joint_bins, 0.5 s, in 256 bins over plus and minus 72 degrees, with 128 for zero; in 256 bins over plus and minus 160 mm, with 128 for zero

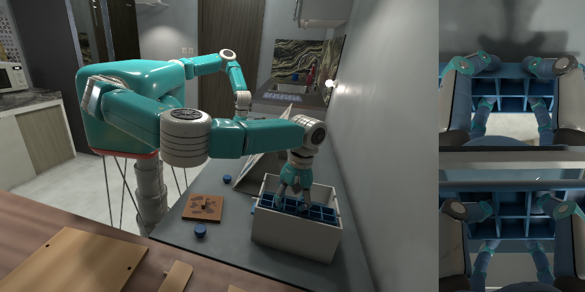R joints 75 51 -69 72 -93 87 92, 566 -301 110, 0 -2 -100, -55 83 -1, 41, tips 0 -29 122, 30 0 122, 0 26 122, -27 0 121. L joints 90 66 -107 119 -93 59 -2, 386 268 55, -1 0 -100, 33 -94 0, 41, tips 0 25 122, 25 0 122, 0 -29 122, -30 0 122. Torso joints 450. Base. Camera 428 -811 504, -12 90 -42, 99 15 4

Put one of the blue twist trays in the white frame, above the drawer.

128 128 128 128 128 127 128 54 129 128 128 128 128 128 128 128 129 128 128 128 128 128 128 128 128 128 128 51 128 128 129 129 128 128 128 128 128 128 128 128 128 128 128 128
